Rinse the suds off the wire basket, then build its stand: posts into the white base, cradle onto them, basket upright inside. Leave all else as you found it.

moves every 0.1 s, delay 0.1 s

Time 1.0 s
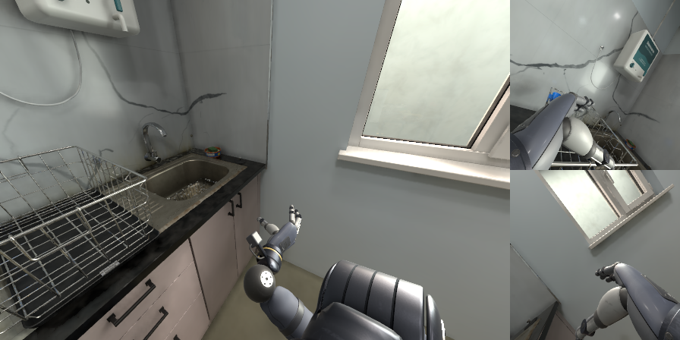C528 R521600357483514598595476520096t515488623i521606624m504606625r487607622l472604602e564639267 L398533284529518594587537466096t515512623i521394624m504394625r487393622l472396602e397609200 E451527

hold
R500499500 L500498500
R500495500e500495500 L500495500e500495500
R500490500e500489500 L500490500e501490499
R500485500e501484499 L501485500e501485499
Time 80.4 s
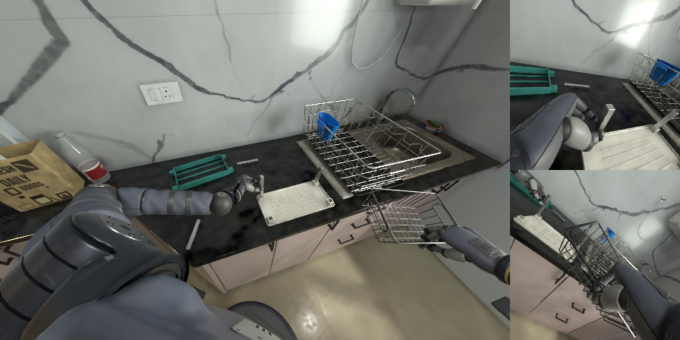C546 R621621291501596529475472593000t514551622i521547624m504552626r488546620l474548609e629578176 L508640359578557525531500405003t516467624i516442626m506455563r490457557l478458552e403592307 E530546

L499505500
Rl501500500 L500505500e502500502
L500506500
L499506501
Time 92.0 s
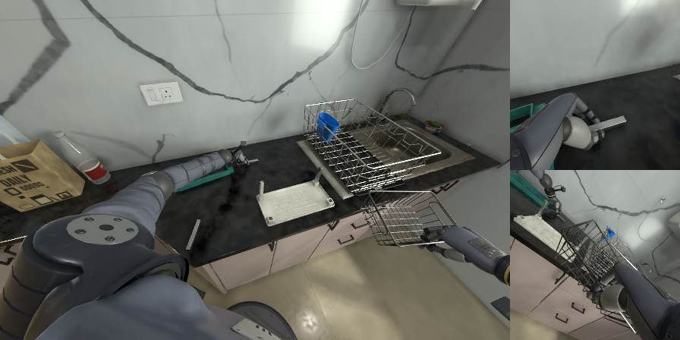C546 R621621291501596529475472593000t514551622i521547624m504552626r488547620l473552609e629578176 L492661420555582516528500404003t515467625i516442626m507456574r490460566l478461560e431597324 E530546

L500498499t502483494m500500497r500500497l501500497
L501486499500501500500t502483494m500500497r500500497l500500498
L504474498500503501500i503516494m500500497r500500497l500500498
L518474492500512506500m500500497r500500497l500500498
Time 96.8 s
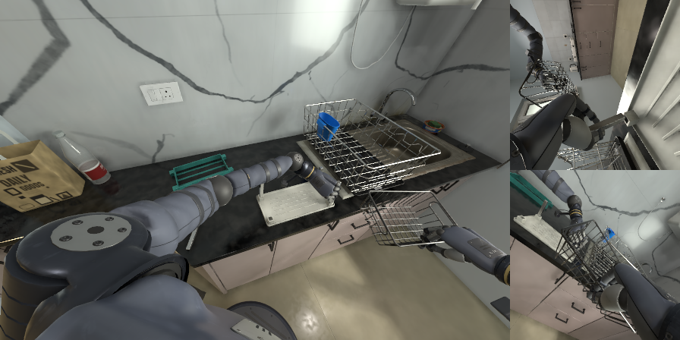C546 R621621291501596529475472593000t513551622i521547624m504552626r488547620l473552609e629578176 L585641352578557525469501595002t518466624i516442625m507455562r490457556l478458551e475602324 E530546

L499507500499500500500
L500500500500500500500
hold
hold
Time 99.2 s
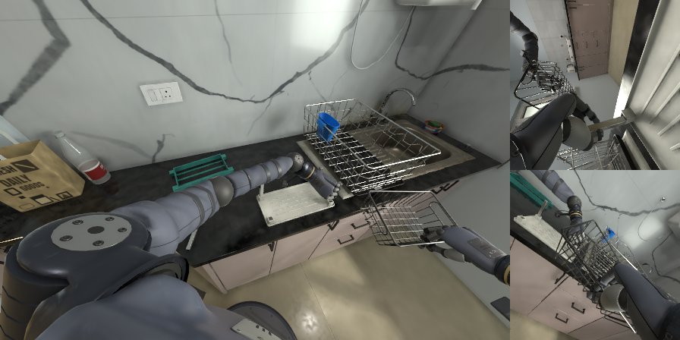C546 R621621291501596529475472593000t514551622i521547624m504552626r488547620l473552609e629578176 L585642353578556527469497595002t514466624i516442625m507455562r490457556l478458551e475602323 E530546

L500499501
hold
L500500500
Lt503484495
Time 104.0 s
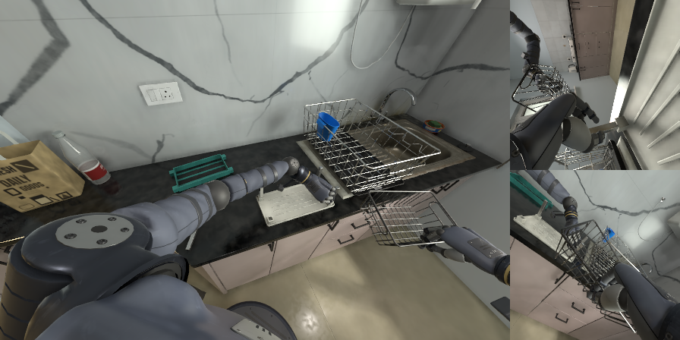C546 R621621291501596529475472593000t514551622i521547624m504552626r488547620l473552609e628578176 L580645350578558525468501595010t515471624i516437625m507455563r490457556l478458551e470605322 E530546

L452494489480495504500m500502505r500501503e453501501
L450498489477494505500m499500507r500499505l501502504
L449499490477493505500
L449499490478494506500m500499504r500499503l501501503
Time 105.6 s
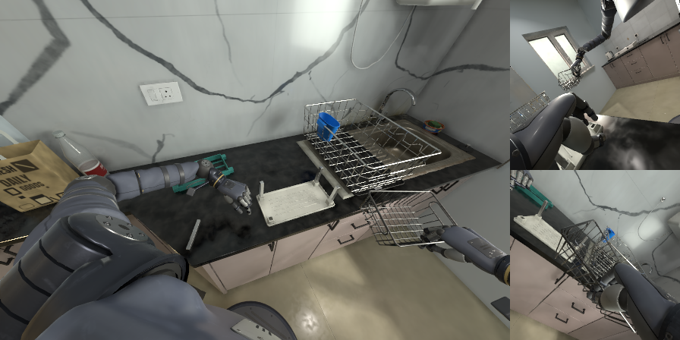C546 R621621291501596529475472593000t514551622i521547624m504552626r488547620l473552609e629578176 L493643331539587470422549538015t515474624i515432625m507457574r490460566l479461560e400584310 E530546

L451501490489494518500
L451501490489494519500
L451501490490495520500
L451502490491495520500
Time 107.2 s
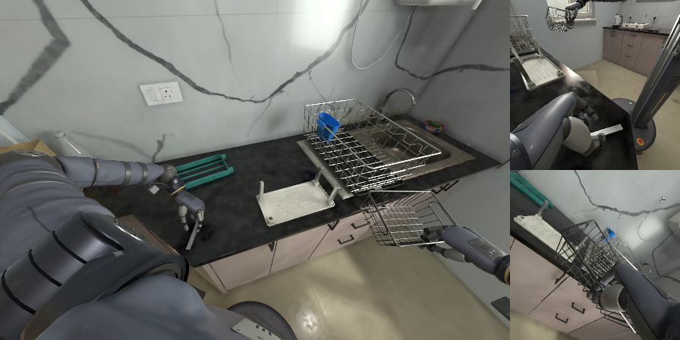C546 R621621291501596529475472593000t514551622i521547624m504552626r488547620l473552609e629578176 L444652319493582443401499511015t515474624i515432625m507457574r490460566l479461560e389562305 E530546

L498520499t500495500i500505500
L498519500t500495500i500505500
L499512500t500496500i501505500
L500503500500500499500t500496500i501505500
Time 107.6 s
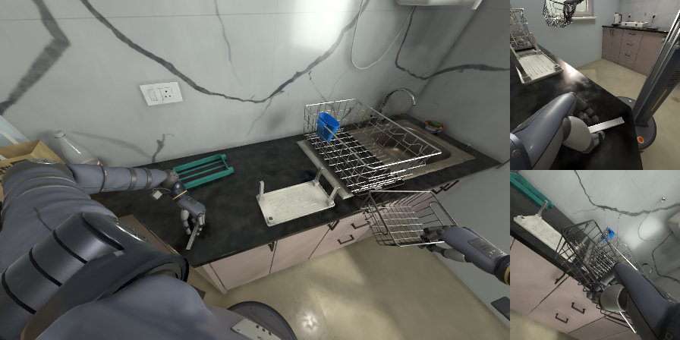C546 R621621291501596529475472593000t514551622i521547624m504552626r488547620l473552609e629578176 L444661318493582443401499512008t515470624i515437626m507457574r490460566l479461560e390569305 E530546

L500500500t500496500i501505500
Lt500496500i501505500
Lt500496499i500505499
Lt500490497i501510496m500500497r500500498l500500498
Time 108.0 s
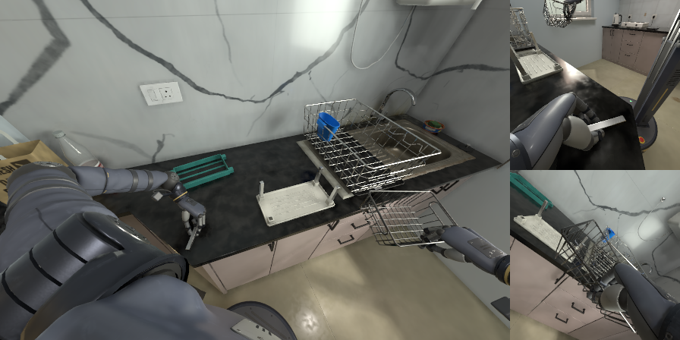C546 R621621291501596529475472593000t513551622i521547624m504552626r488547620l473552609e629578176 L444661319493582443401500512003t515467625i516441626m507457574r490460566l479461560e391570305 E530546

Lt501485495i502514494r500500497l501500497
L500498500t500491497i501508497m500500497r500500497
L500487500t500493498i501506498m500500497r500500497l501499497
L504475500501502499500m500500497r500500497
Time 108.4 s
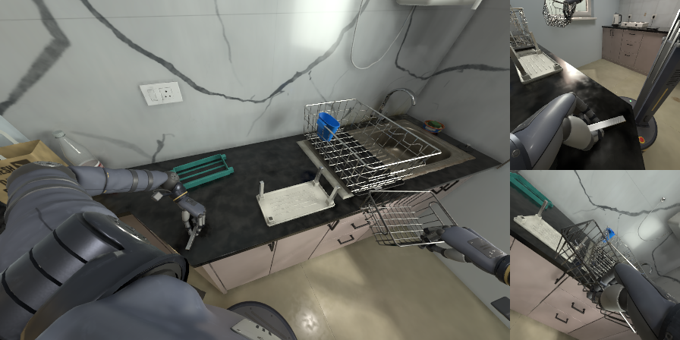C546 R621621291501596529475472593000t513551622i521547624m504552626r488547620l473552609e629578176 L444661319493582443401500512002t515466624i516442625m507457571r490460563l479461557e391570305 E530546

L520475502504509492500t501493498m500500497r500500497l500500498
L537481504507517485500m500500497r500500497l500500498
L546486505510521481500
L549489507512522480500t501492497i501508497m500500497r500499498l500499498
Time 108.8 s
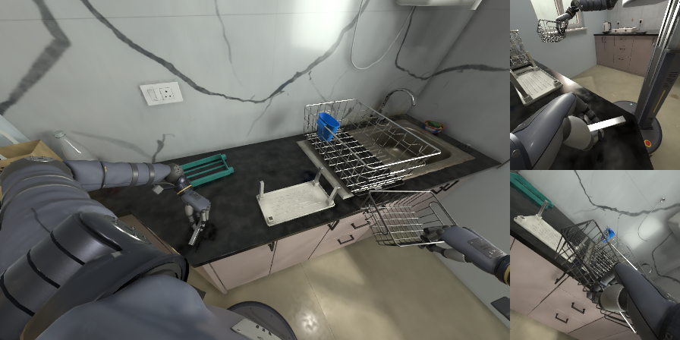C546 R621621291501596529475472593000t513551622i521547624m504552626r488547620l473552609e629578176 L452652320496586449404511526002t515466624i516442625m507456568r490460560l479460554e391569306 E530546

L550489507513521479500t501490497i501509497m500500497l500499498e518527511
L549487506514520478500t501489496i502511496r499499498
L548485506515520477500t501487496i502512496m500499498r499499499l500499499
L546485506517518477500t502485495i503514495r500499499l500499499
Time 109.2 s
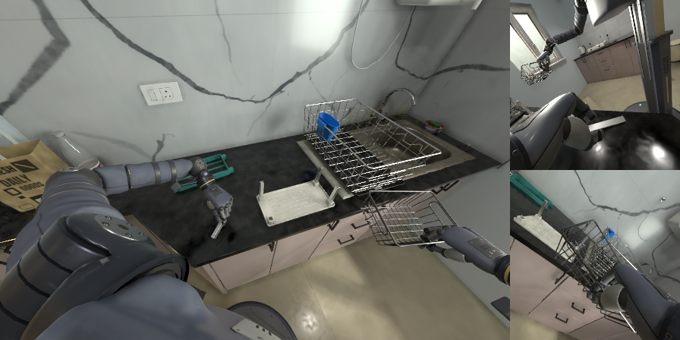C546 R621621291501596529475472593000t514551622i521547624m504552626r488547620l473552609e629578176 L472648323508593464421528555002t515466624i516442625m507456565r490459558l478459552e398580310 E530546

L544485506518516477500t502484495i503516494r500499499
L542484506519514476500r500499499
L539484505521511476500r500499499
L537484504522508476500
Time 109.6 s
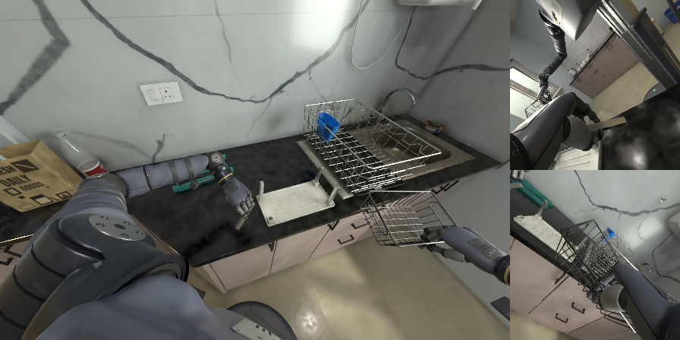C546 R621621291501596529475472593000t513551622i521547624m504552626r488547620l473552609e629578176 L496640327538591486455531584002t515465624i517442625m507455563r490458556l478458551e406589313 E530546

L533485502523505476500e501505497
L529488501523502477500
L523496500522499480500
L518505499519497483500
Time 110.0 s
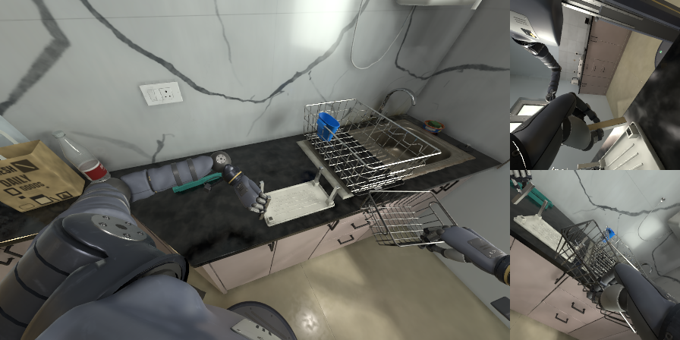C546 R621621291501596529475472593000t513551622i521547624m504552626r488547620l473552609e629578176 L512633330568573511471513595002t515465624i517442625m507455563r490457556l478458551e407592312 E530546

L510515499511497490500
L503521500t502490497i501511496m500500499
L499515500500500499500t502494498i500506498
L499505500
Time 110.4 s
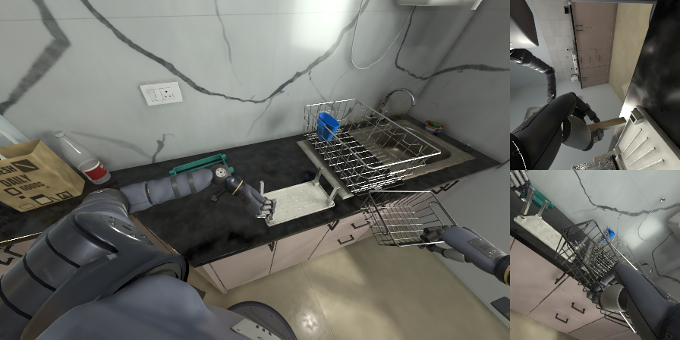C546 R621621291501596529475472593000t513551622i521547624m504552626r488547620l473552609e629578176 L518638330578558525469500595002t515466624i517442625m507455563r490457556l478458551e406597307 E530546

L500501499500500500500m500500501
L500500499r500500501
hold
hold
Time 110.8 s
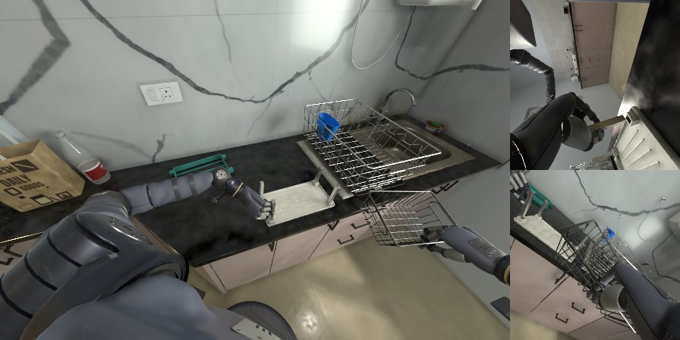C546 R621621291501596529475472593000t513551622i521547624m504552626r488547620l473552609e629578176 L518639330578557525469500595003t516466624i516442625m507455563r490457556l478458551e406598306 E530546

Lt500494498l500500501
L500502502t500495499i501505499m500500501
L500503503t500496499m500500502r500500501l501501502
L500504502i500504498r500501502
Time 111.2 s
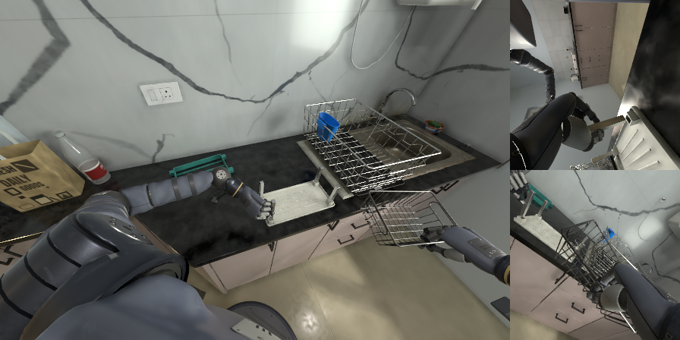C546 R621621291501596529475472593000t513551622i521547624m504552626r488547620l473552609e629578176 L518640330578557525469500595003t516466624i516441625m507455563r490457557l478458552e406598306 E530546

L500504500t500497499i500504498m500501502l501501502
L500505499m500501502r500501502
L500505500
L499505500t500496499m499500502l500500501
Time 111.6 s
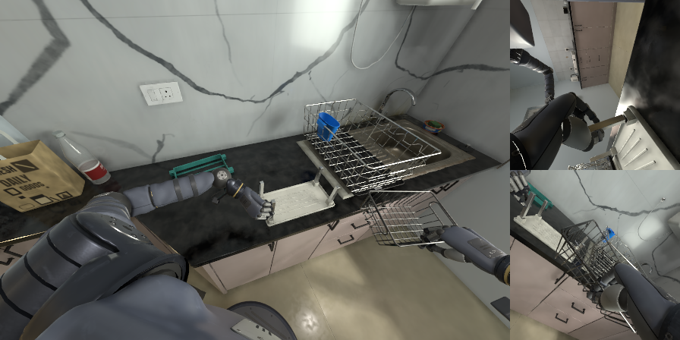C546 R621621291501596529475472593000t513551622i521547624m504552626r488547620l473552609e629578176 L518641331578557525469500595003t516467624i516441625m507456566r490458559l479459554e407599306 E530546

L499506499
L500506500
L500505500
L500505500
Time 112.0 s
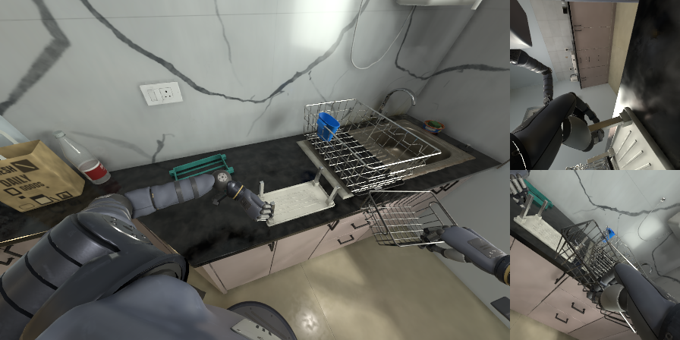C546 R621621291501596529475472593000t514551622i521547624m504552626r488547620l473552609e629578176 L518644331578557525469500595003t516467624i516441625m506456568r490459560l478459554e408600305 E530546

L500505500
L500505500
L499505500
L499505500
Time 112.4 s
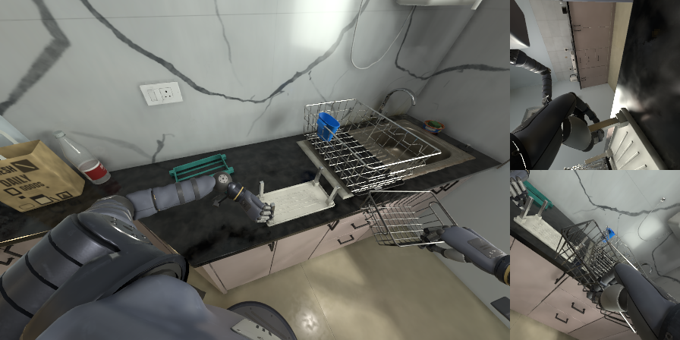C546 R621621291501596529475472593000t514551622i521547624m504552626r488547620l473552609e629578176 L518646331578557525469500595003t516467624i516441625m506456568r490459560l478459555e408601305 E530546

L500503499
hold
hold
hold
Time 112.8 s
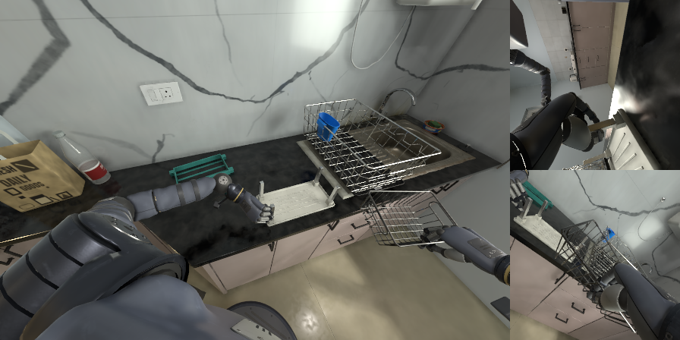C546 R621621291501596529475472593000t514551622i521547624m504552626r488547620l473552609e629578176 L518648331578557525469500595003t515467624i516441625m506456568r490459560l478459555e408602304 E530546

L500501500t500498500i500502500
Lt501500500i500500501
L500501500t500502500i500499500
L498499500t500503500i500498499
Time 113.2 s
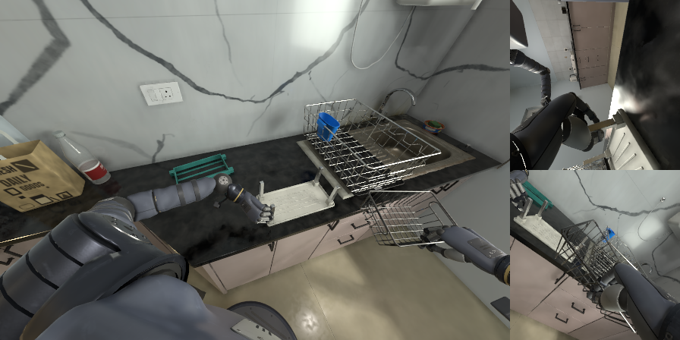C546 R621621291501596529475472593000t514551622i521547624m504552626r488547620l473552609e629578176 L518648331578557525469500595004t515467624i516441626m506456568r490459560l478459555e408602304 E530546

L490492497t500504500i500496499e489488500
L482483494t500504500i499494500m500500501r500500502l500500501
L481472494i499494500m500500502l500500502
L485462496t500502500m500500502
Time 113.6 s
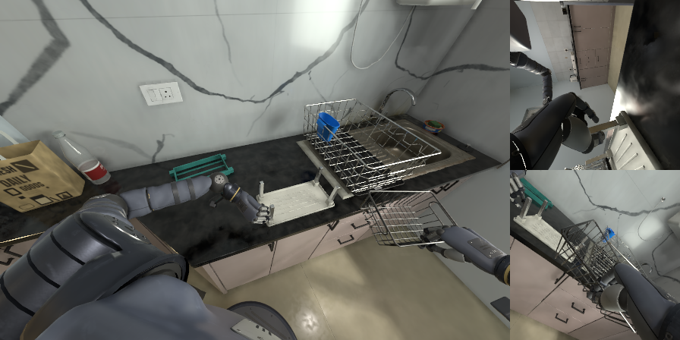C546 R621621291501596529475472593000t514551622i521547624m504552626r488547620l473552609e629578176 L514645329578557525469500595010t515471624i516437625m506456568r490459560l478459555e404597304 E530546

L487458504i500498500m500500502r500500502l500500502
L486461511m500500502
L485471515m500500502r500500502l500500502
L485482515m500500502r500500502e493482503
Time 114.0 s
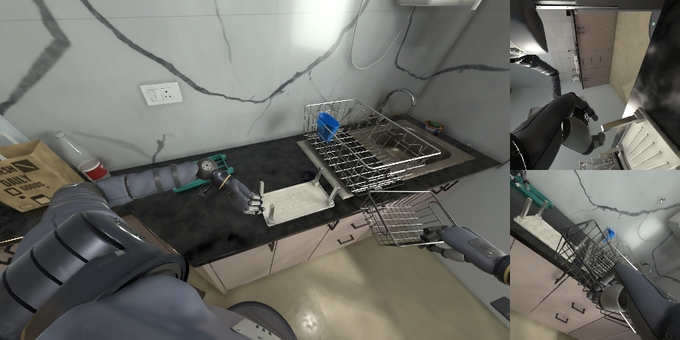C546 R621621291501596529475472593000t514551622i521547624m504552626r488547620l473552609e629578176 L507627331578557525469500595014t515473624i515433625m506456571r490459563l478460557e397586305 E530546

L490491510m500500502l500501501
Lm500500502r500501502l501501501
Ll501501501
hold
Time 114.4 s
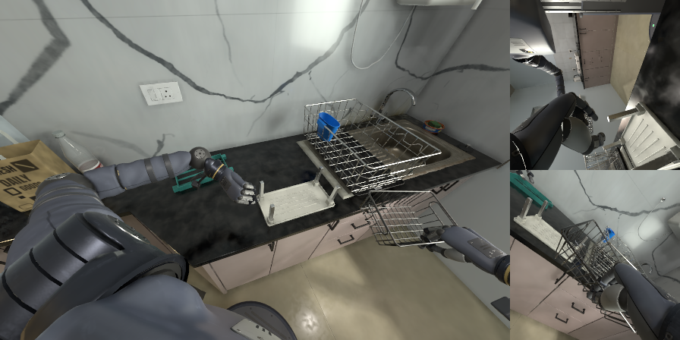C546 R621621291501596529475472593000t514551622i521547624m504552626r488547620l473552609e629578176 L503622335578557525469500595014t515473624i515433625m506456573r490459565l478460559e395580306 E530546

hold
hold
hold
L500501499
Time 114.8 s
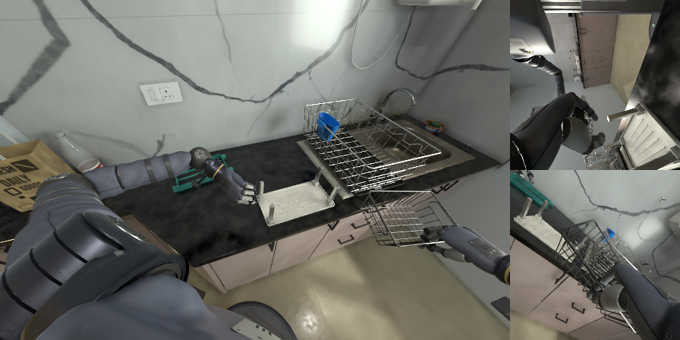C546 R621621291501596529475472593000t513551622i521547624m504552626r488547620l473552609e629578176 L503622335578557525469500595014t515473624i515433625m506456574r490460566l479461560e395580306 E530546

hold
hold
L499500500
hold
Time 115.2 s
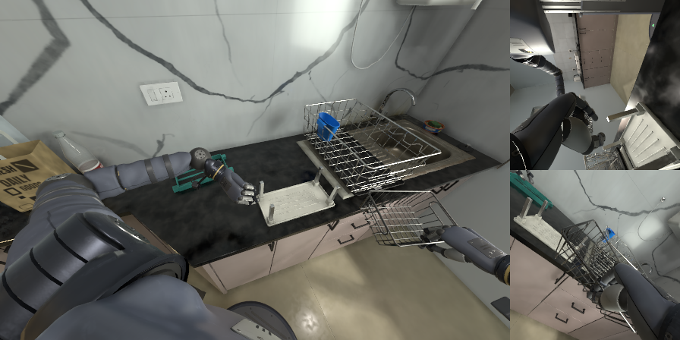C546 R621621291501596529475472593000t514551622i521547624m504552626r488547620l473552609e629578176 L503623335578557525469500595014t515473624i515433625m506456574r490460566l479461560e395580306 E530546

Lt500502500i500498501m500500501
Lt500509502i500488503m499499512r500501505l500501501
Lt500523502i502476502m498491532r499499524l501503513
Lt500532499i502473499m498462546r497473550l499491538
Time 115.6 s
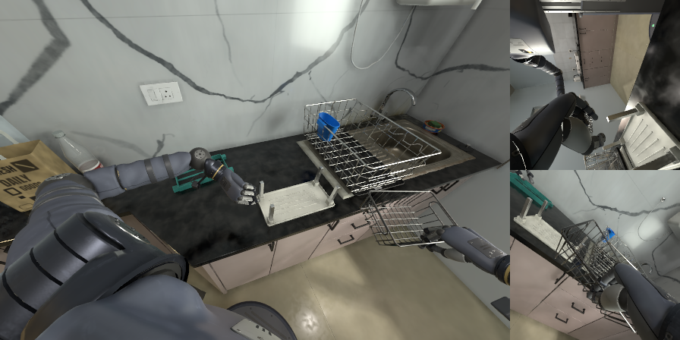C546 R621621291501596529475472593000t514551622i521547624m504552626r488547620l473552609e629578176 L503623335578557525469500595019t515476625i515428627m506457577r491460567l479461560e395580306 E530546

Lt500529497i504476497m498441537r496444549l495458546
Li504484497m500449517r498442528l491439529
Ri500496499 Lm501475501r500460505l494450505
Rt502510495m500496498 Lm500491499r501481498l499476494
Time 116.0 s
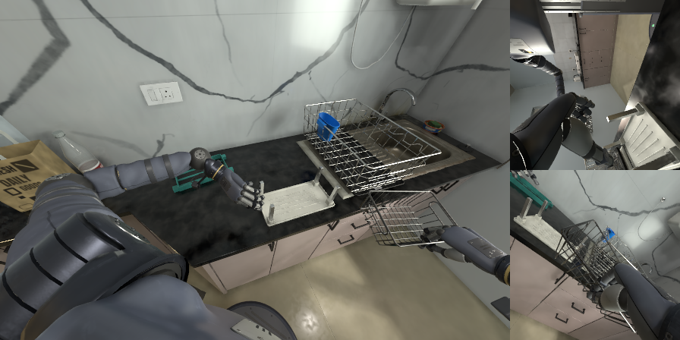C546 R621621291501596529475472593000t514551622i521547624m504552626r488547620l473552609e629578176 L503623335578557525469500595096t515510624i519397625m504403626r487412624l474424610e395580306 E530546

Ri501497499 Ll501490495
Ri500496499 L495502505501500502500t500492501i500512501m500509500r500508499l500509503
L487505513503499505500t500489501i500516501m500512500r500511499l499512504
Ri499498499 L478508522504498508500t500485501i500514501m500512500r500510499l500511503
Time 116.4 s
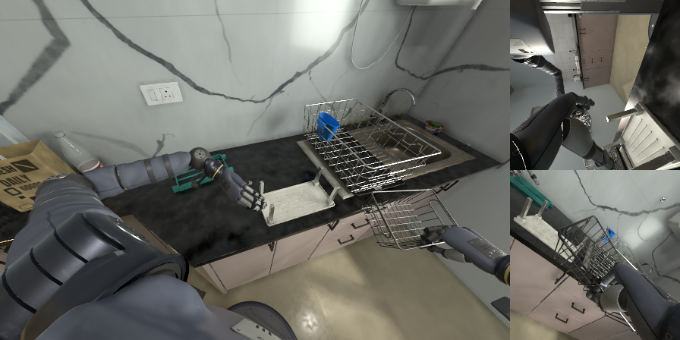C546 R621621291501596529475472593000t514550622i523547625m504552625r488547620l473552609e629578176 L502623336577558525469499595096t515510624i521398625m504397625r488396622l473403606e395580306 E530546

Rt502511495 L471510528505497510500t500487500i500512500m500512500r500512500l500509500
Ri498497499m501496498 L467511532506496511500t500487500i500512500m500512500r500513500
Rt503511496i498496499r501498499 L465512532506496512500t500487500i500511500m500512500r500513500l499504498
Ri498495498 L465511532505496513500t500488500i500512500m500512500r500512500l499506499
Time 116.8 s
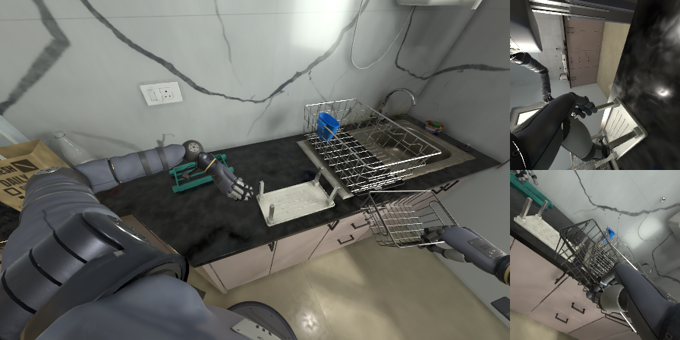C546 R621621291501596529475472593000t514551622i523548625m504552625r488547620l473552609e629578176 L490628348567566533466488593062t515493624i521417626m504414625r488413622l473421610e393575306 E530546

Ri498494498 L465510531504495513500t500490500i500512500m500512500r500512500l500510500
L464510531503495513500t500490500i500506500m500512500r500512500l500505500
L463510531503495513500t500491500i500506500m500505500r500505500l500504500
Ri499493497 L463509531503494514500t500497500m500504500r500504500e504498506
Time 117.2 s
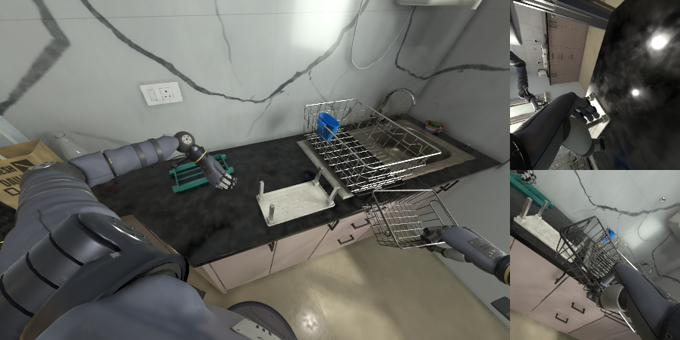C546 R621621291501596529475472593000t514551622i521548625m504552626r488547620l472552609e629578176 L473633362551575542464475590034t515479624i521431626m504429625r488429621l472429609e393572307 E530546

Ri499494497 L463509530502493514500i500501500m500501500
L463508530501493514500t500496499i500503499m500503499
Ri499495498 L462508529501493514500t500498500i501500500m500501500
Ri499494498 L464510527501493513500t500496500i500502500m500501500
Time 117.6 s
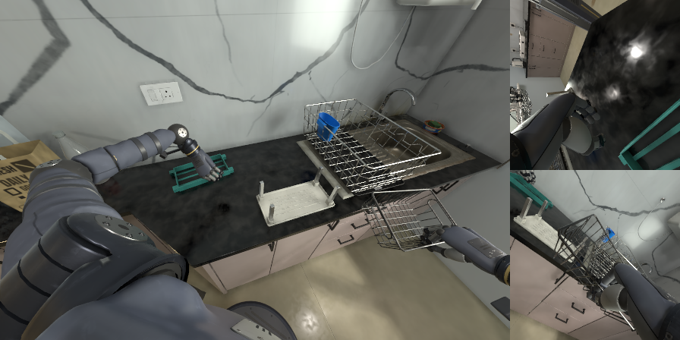C546 R621621291501596529475472593000t514551623i521548625m504552625r488547620l472552609e629578176 L456637376530583548462465585026t515475624i521434625m504433625r488433621l472431609e395573310 E530546

L467514524500493512500t501494499i500503500m500502500
L476519516500494509500t500501500i500499500m500500501
L489524507t500502500i500498500m500499500
Ri499495498 L498520502m500499500
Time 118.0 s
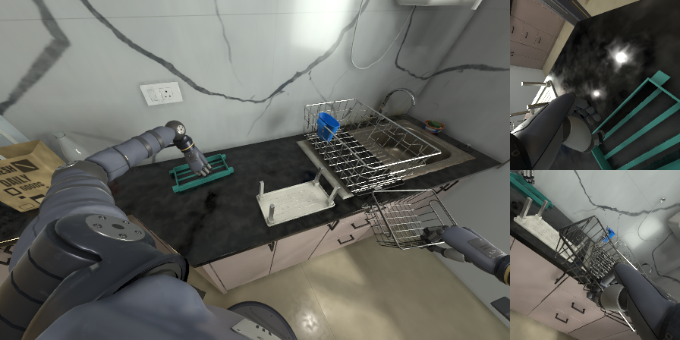C546 R621621291501596529475472593000t514551623i521548625m504552626r488547620l472552609e629578176 L441644386511586550460458581019t515469624i521436625m504435625r488433621l472431609e400578313 E530546

L500510499
L500502499
hold
hold
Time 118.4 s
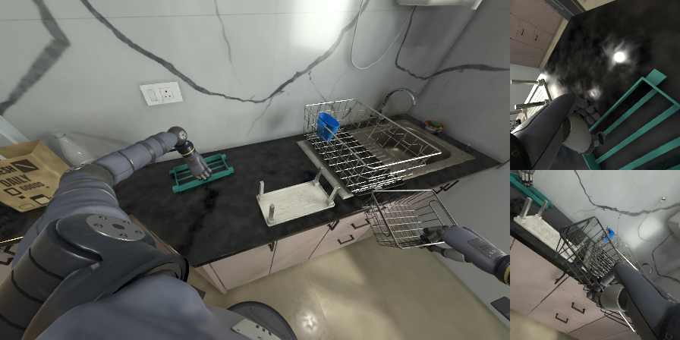C546 R621621291501596529475472593000t514551622i521548625m504552626r488547620l472552609e629578176 L440649387510586550460457581024t515472624i521434625m504434625r488433621l472431609e401580313 E530546

hold
L500500500
L500500500
hold
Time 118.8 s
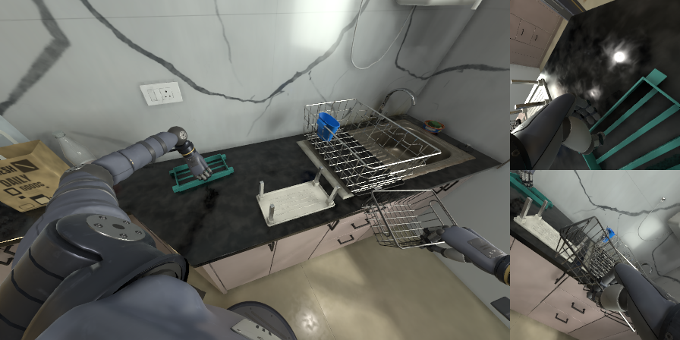C546 R621621291501596529475472593000t514551622i521548625m504552626r488547620l472552609e629578176 L440649387510586550460457581024t515472624i521434625m504434625r488433621l472431609e401580313 E530546

hold
Rr500499499 L502506496
L504512493499499500500
L503515494
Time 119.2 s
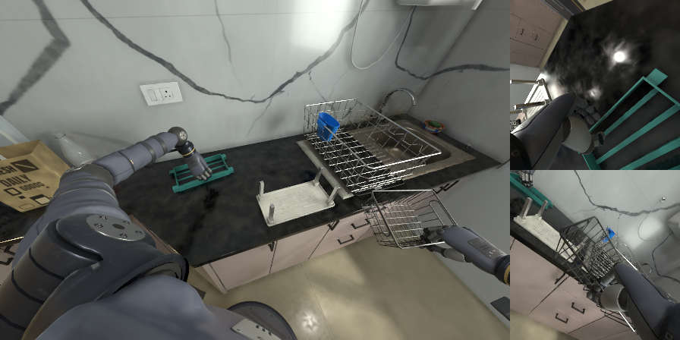C546 R621621291501596529475472593000t514551622i521548625m504552626r488547620l472552609e629578176 L440650386510586550460457581024t515472624i521434625m504434625r488433621l472431609e401580313 E530546

L501516498t500497500i500504500m500504500r500504500l500505500
L500517500t500496500i500505500m500505500r500505500l500506500
L500515500t500496500i500505500m500505500r500505500l500506500
Rm500495497 L500509499t500497500i500505500m500505500r500505500l500506500
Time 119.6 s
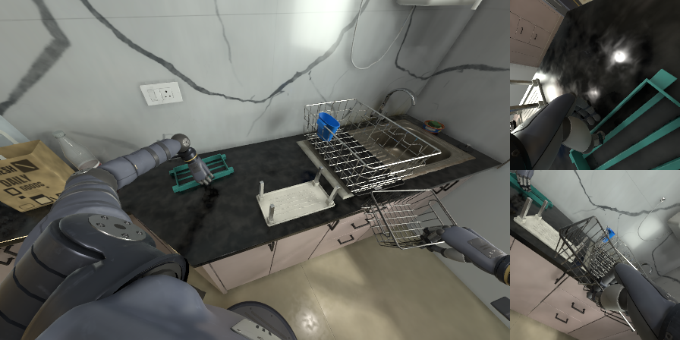C546 R621621291501596529475472593000t513551622i521548625m504552626r488547620l472552609e629578176 L441657385509586549459458581019t515470624i521437625m504437625r488436622l472435609e403584313 E530546

Lt500497500i500505500m500505500r500505500l500506500
L500500500t500497500i500506500m500505500r500505500l501506500
Lt500496500i500506500m500505500r500505500l501506500
Li500501500m500505500r500505500l500505500
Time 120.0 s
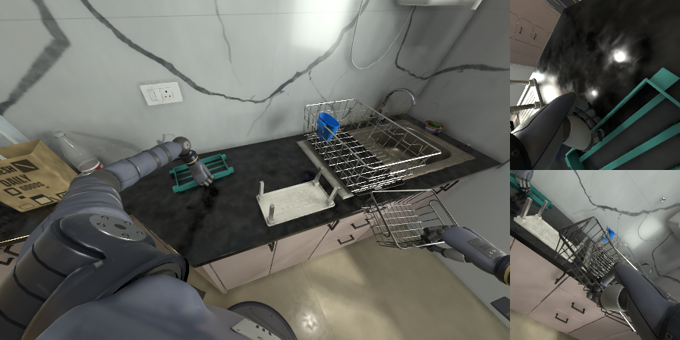C546 R621621291501596529475472593000t513551622i521548625m503552625r488547620l472552609e629578176 L441660385509586549459458581009t515466624i521442626m504443626r488442622l472442610e403585313 E530546

Lt500496500m500505499r500505500
Lt500498499i500504498m500500499r500506500l500504500
L500500500t500494498i500507498m500501499
L500501500t501491497i500507498m500502499
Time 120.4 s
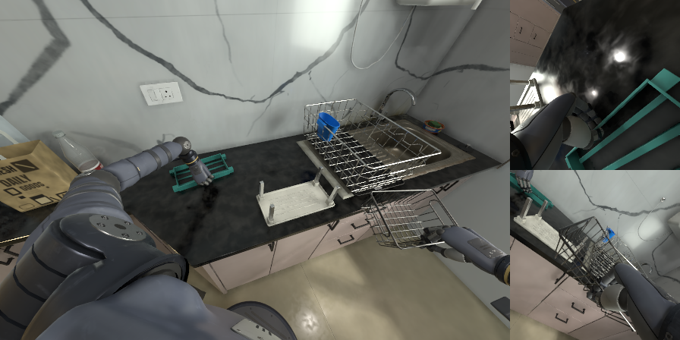C546 R621621291501596529475472593000t513551622i521548625m503552625r488547620l472552609e629578176 L441660385509586549459458581004t515464624i521444626m504446626r488449622l472448610e403585313 E530546

L500498500
L500488500t501490497i499506498r500501500
L500474500t500491497
L500460499i499507498
